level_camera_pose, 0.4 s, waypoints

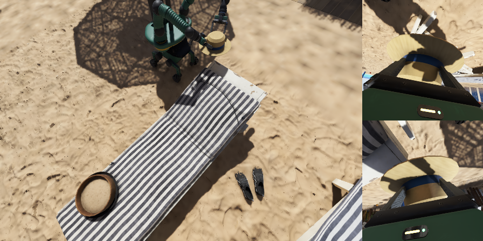R 188 860 1086, 65 68 34, -47 1 88, 103. L 278 860 1193, -23 68 -70, 95 0 -32, 105. Base. Camera 1532, -6 93 36, 100 7 0
R547715521565568534453501588103 L569715548477568430595500468105 B500500500

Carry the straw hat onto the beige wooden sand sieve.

R548715524564567537450500587101 L568715547475567430594500466103 B499492500
